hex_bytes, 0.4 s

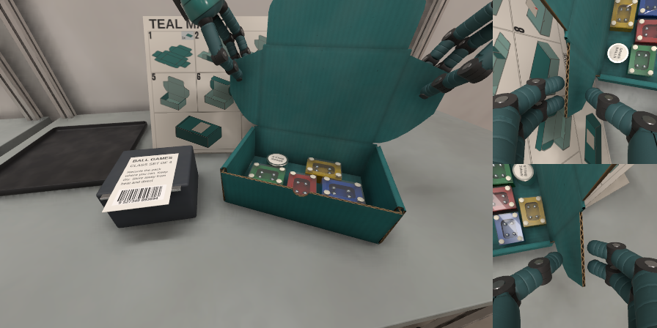R 273 70 299, -29 88 39, 46 -23 86, 25, tips 0 -21 145, 12 21 146, -12 21 146. L -15 69 399, 47 87 13, -19 24 -95, 21, tips 0 20 145, 12 -19 147, -12 -18 147. Base. Head 16 37. Camera 256, 0 60 80, 100 0 0

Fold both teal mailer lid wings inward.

800800800800800800E3D8008437FF8007C68008007C6800800800800800800800F578007B380080085B801800858801800800800800800
